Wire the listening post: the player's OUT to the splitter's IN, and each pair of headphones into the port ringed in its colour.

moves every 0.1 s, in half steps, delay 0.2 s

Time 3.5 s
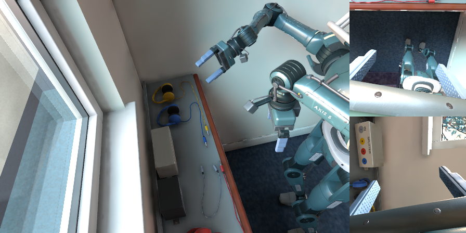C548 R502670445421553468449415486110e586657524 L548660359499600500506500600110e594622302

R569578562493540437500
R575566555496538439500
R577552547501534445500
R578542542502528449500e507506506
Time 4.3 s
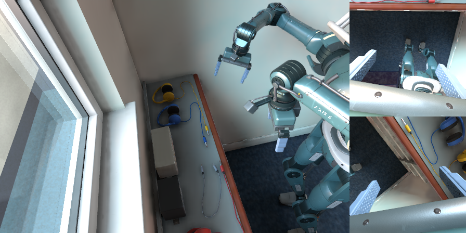C548 R532695466475596493407478529110e590660528 L548660359500600500506500600110e594622302

R543506519506510477500
R534504514505508481500
R526502510503506486500
R515500508502504492500
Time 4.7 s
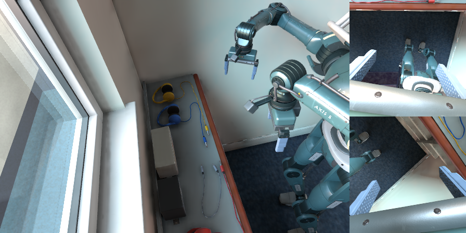C548 R544697472496600499408497539110e592660529 L548660359499600500506500600110e594622302

R505500503
hold
hold
B502500501
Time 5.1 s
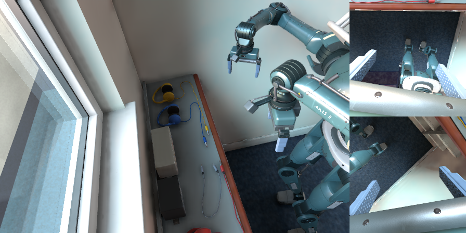C548 R546697473500600500409500541110e592660529 L548660359499600500506500600110e594622302

B509497506
B522493514
B535490523
R493504502500500498500 B546488530
B554486535
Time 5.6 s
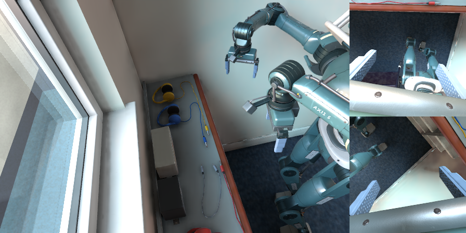C548 R539697472499600500407499538110e579660530 L544659359499600500503500600110e589622303

B558485537
R498500500 B557485537
B553486535
B545488530
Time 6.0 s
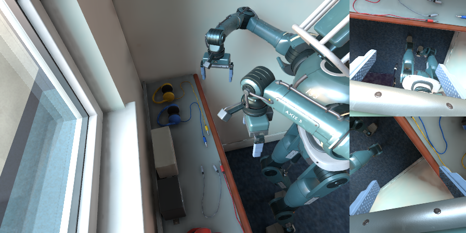C548 R504697467500600500404500526110e541660530 L523660356499600500491500600110e577622306

B535490523
B523493515
B510497507
hold
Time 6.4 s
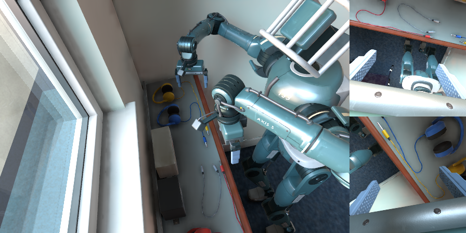C548 R483698462501600500402501519110e515660528 L510660352500600500484500599110e568622307

hold
hold
hold
hold
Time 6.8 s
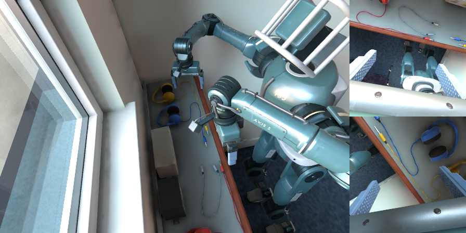C548 R484697462500600500402500519110e515660527 L511660352499600500484500599110e568622307

hold
hold
L497510503500506500460
L493524511500516500460e481516491
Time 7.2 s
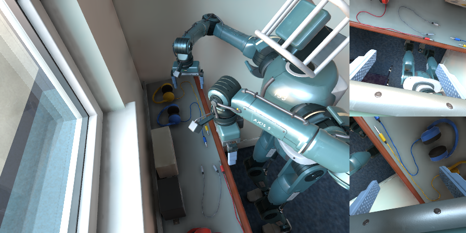C548 R484697462500600500402500519110e515660527 L511660352499600500484500599110e568622307

L487546520500528500460e468526488
L483566527500540500460
L479582536500552500460
L476592541502560500466
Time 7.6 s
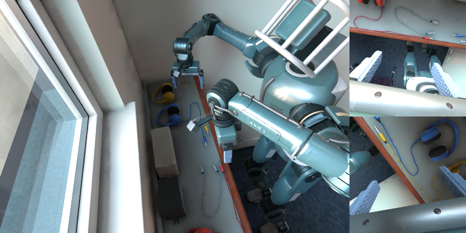C548 R484697462500600500402500519110e515660528 L508669356500600500504500600078e562626305

L473596543502562500500e447528508
L474596541502562500500e443526515
L474596541500562500500e440530517
L474598541500562500500e437536522
